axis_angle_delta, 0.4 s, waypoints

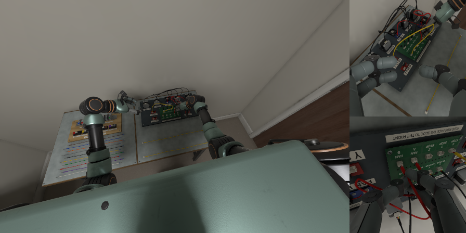R 604 -152 64, 38 38 -84, -8 92 38, 0, tips 0 -3 146, 12 5 147, -12 2 147. L 550 102 268, 38 -64 -67, -86 -50 0, 29, tips 0 24 130, 12 -23 130, -12 -23 131. Base. Camera 121 -15 812, 50 -11 -86, -22 -98 0

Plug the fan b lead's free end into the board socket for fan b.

right position: 0.0 0.0 0.0; gripper: 0.0; thumb: 0.0 0.5 -0.3; index: 0.0 -0.4 -0.2; middle: 0.0 -0.5 -0.2
left position: 0.0 0.0 0.0; rotation: -1.00 -0.04 -0.03 0.1; gripper: 2.9; thumb: 0.0 0.1 0.0; index: 0.0 0.0 0.0; middle: 0.0 -0.1 0.0
base: 0.0 0.0 0.0
